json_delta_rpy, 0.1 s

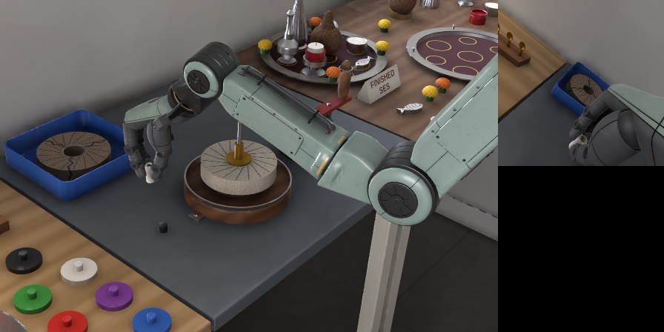R 411 -553 84, 0 -1 -100, 33 -94 1, 5, tips 19 43 148, 31 66 150, 8 68 149, -14 50 69. Base. Camera 871 519 854, -44 -71 -55, -86 50 4

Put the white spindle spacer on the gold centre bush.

{"arm": {"position": {"x": -12.7, "y": 2.4, "z": 16.8}, "grip": 0.00, "ring": {"ring_x": 0.0, "ring_y": 0.9, "ring_z": -0.8}}}
